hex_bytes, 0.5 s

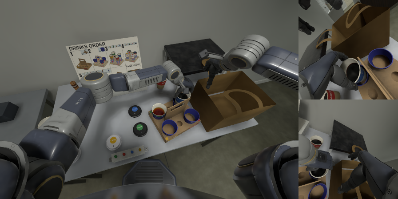R 278 399 396, 0 100 -1, 20 1 98, 96, tips 15 -12 123, 23 106 124, 6 106 126, -10 40 66, -21 39 59. L 202 552 410, 0 100 0, -93 0 -38, 81, tips 15 4 125, 24 -92 126, 6 -93 125, -10 -43 56, -22 -41 51. Base. Head 0 56. Camera 721, 0 83 56, 100 0 0

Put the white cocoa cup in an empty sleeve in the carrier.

8008008008008008000008008008008008008008008008008008008008008008007FB7DF9BA8037EA7FF4DB800800800800800800800800800800800800800800800800800800800800
